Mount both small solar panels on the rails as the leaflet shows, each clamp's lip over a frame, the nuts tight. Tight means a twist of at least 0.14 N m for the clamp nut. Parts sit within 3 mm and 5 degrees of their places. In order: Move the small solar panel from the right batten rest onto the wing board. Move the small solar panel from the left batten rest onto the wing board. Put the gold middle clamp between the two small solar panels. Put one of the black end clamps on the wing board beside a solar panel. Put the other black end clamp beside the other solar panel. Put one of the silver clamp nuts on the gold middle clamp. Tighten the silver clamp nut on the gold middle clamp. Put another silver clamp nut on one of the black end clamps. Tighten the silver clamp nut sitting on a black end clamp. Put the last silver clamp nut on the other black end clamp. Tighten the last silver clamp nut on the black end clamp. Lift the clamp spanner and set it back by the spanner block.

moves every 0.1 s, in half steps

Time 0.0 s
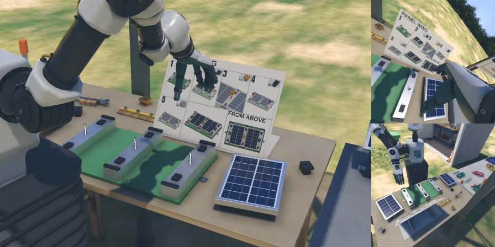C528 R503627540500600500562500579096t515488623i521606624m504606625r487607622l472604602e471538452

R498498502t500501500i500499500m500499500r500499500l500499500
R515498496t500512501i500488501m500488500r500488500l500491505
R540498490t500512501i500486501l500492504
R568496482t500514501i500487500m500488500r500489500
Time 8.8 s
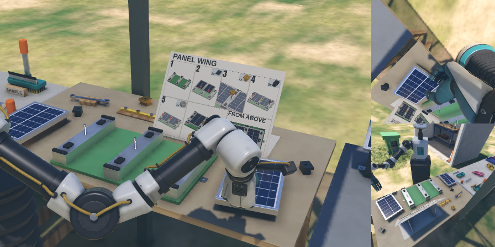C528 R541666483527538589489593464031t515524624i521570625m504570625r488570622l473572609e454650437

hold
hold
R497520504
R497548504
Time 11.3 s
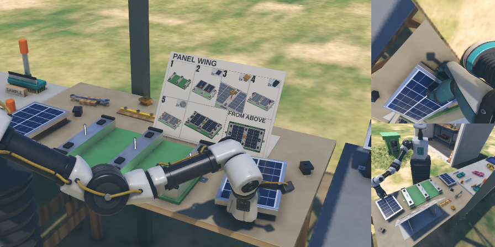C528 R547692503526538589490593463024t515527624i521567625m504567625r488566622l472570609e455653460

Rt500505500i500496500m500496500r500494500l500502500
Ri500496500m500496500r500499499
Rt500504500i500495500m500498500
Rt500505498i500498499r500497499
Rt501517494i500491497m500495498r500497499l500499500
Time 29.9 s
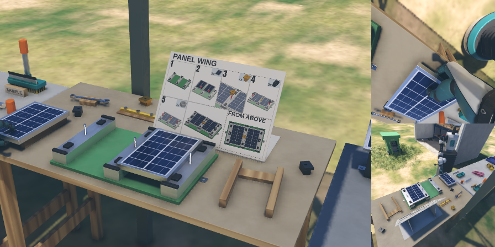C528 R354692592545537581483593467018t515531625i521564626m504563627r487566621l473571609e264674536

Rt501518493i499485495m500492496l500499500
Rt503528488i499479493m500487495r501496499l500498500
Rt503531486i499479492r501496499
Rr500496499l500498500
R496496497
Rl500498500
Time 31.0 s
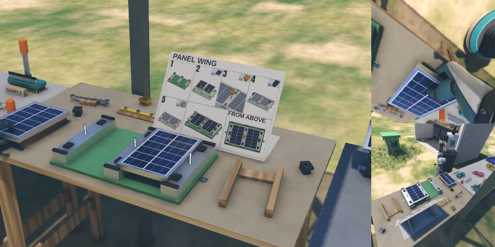C528 R354690591545531584486595473013t515533624i523561625m504561626r487563621l473568609e263675533

R496456497531500485500t504530486m501489495l500498500
R496438497531500485500
R496420499529500484500
R498400500525500486500l500498500
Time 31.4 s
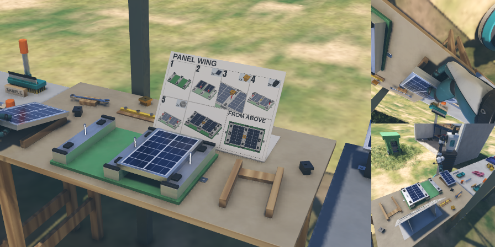C528 R354679591547510588495600491012t516533624i523560625m504561625r487562621l473566609e261678525

R503394496522500487500
R525398482520498489500
R550422463516498490500i497482493l500498500
R574458443509498493500
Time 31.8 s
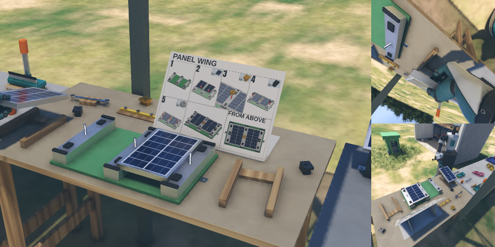C528 R359661588547497588502600503013t515532624i522560625m504561625r487562621l473564609e269674519

R583486434
R588502431l500498500
R588502433
R583502436502498498500
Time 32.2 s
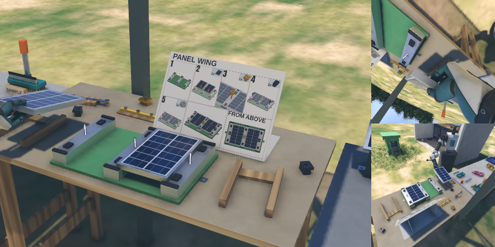C528 R376661575546496589503600504013t515532624i521560625m504561625r487562621l473562609e280665508

R576502439
R560500451l500498500
R542498464
R519494483
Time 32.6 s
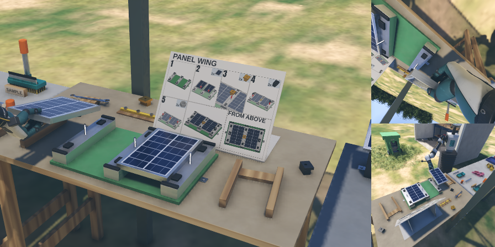C528 R390662564545496589503600504013t515532624i521560625m504561625r487562621l473560609e287656506

R505494495
Rm500490496l500498500
R496494501504500501500
hold
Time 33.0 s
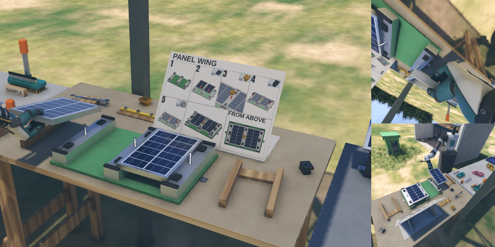C528 R391662564546496589502600503013t515532624i521560625m504561625r487562621l473558609e288655506

R498494502506500499500
Rl500498499
R496494501
hold
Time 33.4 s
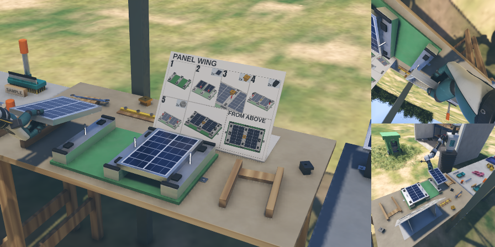C528 R391662564546495589502600505013t515532624i521560625m503561625r487562621l473557609e288655506

B502497500
B510489501
B520478502
B530468503
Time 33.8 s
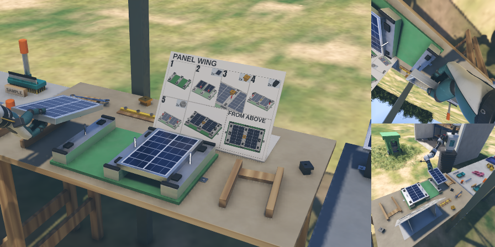C528 R395661563545494589503600505013t515532624i520560625m503561625r487562621l473557609e294655505

Rt505532485m501490497l499500500 B537460503
B541456503
B541456503
B538459503
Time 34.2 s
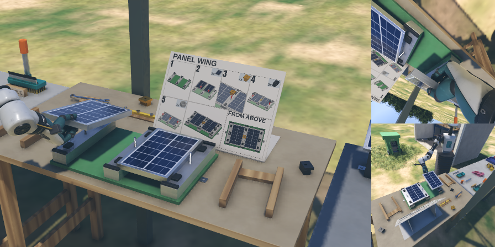C528 R420663558545495589502600505013t515533624i521561625m504561625r487562621l472557609e317655500

B533464503
Rl501499500 B523475502
B513486501
hold
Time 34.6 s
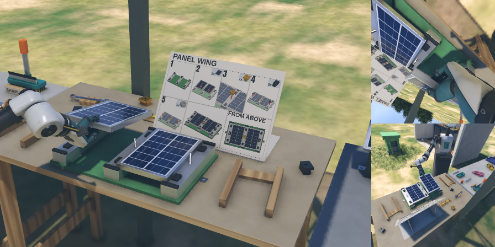C528 R435663556544495590502600505013t515533624i521561625m504561625r487562621l472557609e332656496

hold
hold
R502498500504500499500
R506500499
